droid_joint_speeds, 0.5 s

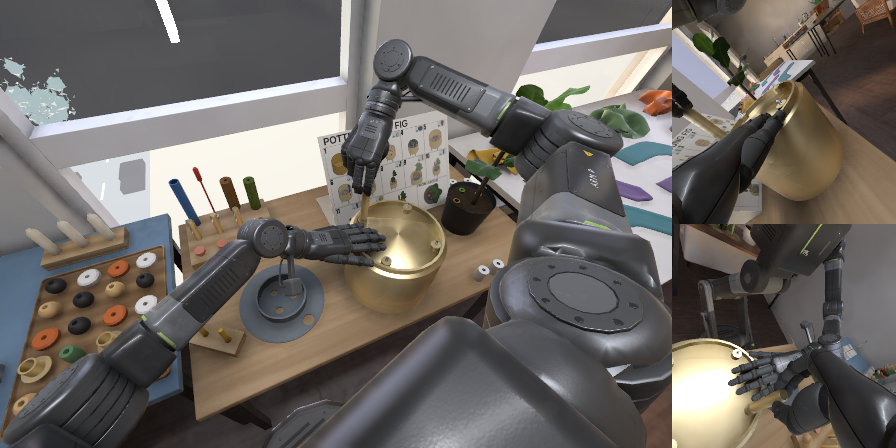R joints 73 72 -64 89 123 -102 -93, 371 -378 288, 0 3 -100, -42 91 3, 9, tips 15 34 123, 24 60 125, 6 58 125, -10 42 56, -22 42 51. L joints 56 -10 -77 67 85 -50 -47, 324 -284 126, -7 -26 -96, 29 92 -27, 32, tips 57 -103 74, 27 -145 95, 4 -156 98, -18 -146 95, -41 -126 81. Torso joints 311. Base. Head -38 48. Camera 66 -51 679, 51 -41 -76, -62 -79 2

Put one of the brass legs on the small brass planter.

[-0.18, 0.36, 0.04, 0.35, 0.02, 0.74, 0.70, 1.00, 0.002, -0.002, 0.002, -0.001, -0.002, -0.002, 0.000, 0.000, 0.000, 0.000, 0.000, 0.000, 0.000, 0.000, 0.000, -0.01, 0.00, 0.00, -0.01, 0.00, 0.01, -0.02, 0.81, -0.004, 0.000, 0.002, -0.002, 0.001, 0.002, 0.001, 0.001, 0.003, 0.000, 0.003, 0.004, -0.001, -0.004, -0.008, 0.000, 0.000, 0.000, 0.000, 0.00, 0.00]
